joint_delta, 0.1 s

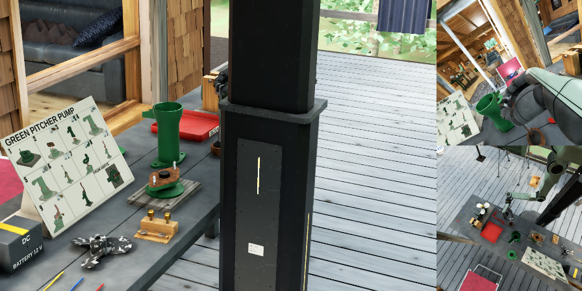R joints -20 -6 96 70 -92 -17, 258 322 1026, -80 42 -43, 46 89 -1, 21, tips 20 35 148, 31 75 150, 9 76 150, -14 52 67. Torso joints 842. Base. Camera -1800 -665 1761, 83 40 -38, 44 -90 1

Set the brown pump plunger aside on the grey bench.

R501500502500499501485t505532487i497481493m498485494r500500500 B500500500
